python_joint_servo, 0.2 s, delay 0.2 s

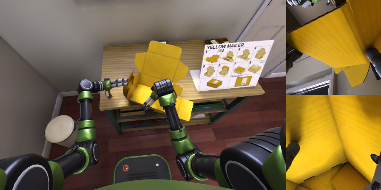R joints -15 0 118 -10 -91 -121, 474 -76 37, -3 42 -91, -76 59 29, 101, tips 0 -60 146, 12 58 147, -12 58 146. L joints 7 11 86 58 -76 -113, 582 50 114, 5 -100 7, 57 -3 -82, 99, tips 0 58 145, 12 -61 146, -12 -54 147. Torso joints 529. Base. Head -5 59. Camera 98 -5 759, 51 -5 -86, -9 -100 0
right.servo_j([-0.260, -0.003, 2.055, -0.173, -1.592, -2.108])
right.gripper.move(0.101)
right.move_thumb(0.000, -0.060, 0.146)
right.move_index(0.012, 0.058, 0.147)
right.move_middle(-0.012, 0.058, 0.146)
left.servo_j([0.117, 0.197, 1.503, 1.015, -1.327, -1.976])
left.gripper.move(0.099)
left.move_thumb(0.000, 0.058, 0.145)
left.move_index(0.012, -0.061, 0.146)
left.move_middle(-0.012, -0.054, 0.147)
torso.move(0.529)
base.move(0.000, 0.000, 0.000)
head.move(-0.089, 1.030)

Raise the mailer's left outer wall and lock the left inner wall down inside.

right.servo_j([-0.223, 0.001, 2.032, -0.090, -1.577, -2.225])
right.gripper.move(0.105)
right.move_thumb(0.000, -0.064, 0.145)
right.move_index(0.012, 0.057, 0.147)
right.move_middle(-0.012, 0.058, 0.147)
left.servo_j([0.083, 0.177, 1.730, 0.729, -1.379, -1.804])
left.gripper.move(0.101)
left.move_thumb(0.000, 0.059, 0.146)
left.move_index(0.012, -0.059, 0.146)
left.move_middle(-0.012, -0.057, 0.147)
